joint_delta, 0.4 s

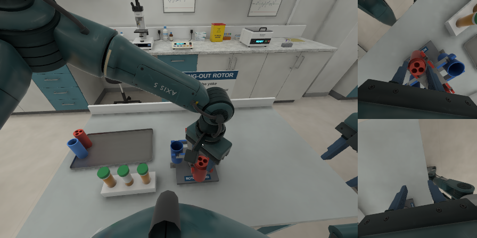R joints 103 104 -81 137 -76 106 -55, 240 -384 233, 0 0 -100, -100 -1 0, 53. L joints 117 -7 -114 99 -65 62 42, 330 -93 148, 1 1 -100, 78 62 1, 47. Torso joints 446. Base. Camera 113 -6 521, 74 -5 -67, -7 -100 0

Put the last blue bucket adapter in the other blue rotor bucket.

L511507512502510512496500 B500500500
